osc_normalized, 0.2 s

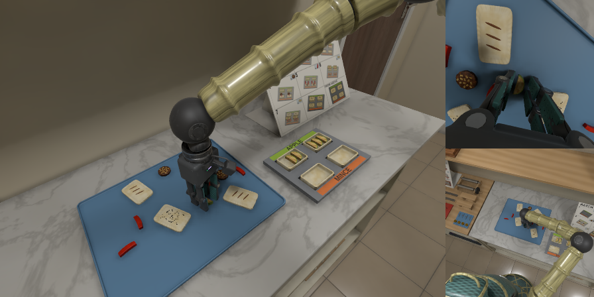R 676 22 28, 0 1 -100, -32 95 1, 29. Base. Camera 333 174 499, 64 -41 -65, -57 -82 -6

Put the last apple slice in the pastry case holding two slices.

[0.000, 0.000, 0.000, -0.001, 0.000, -0.007, 0.75, 0.000, 0.000, 0.000]
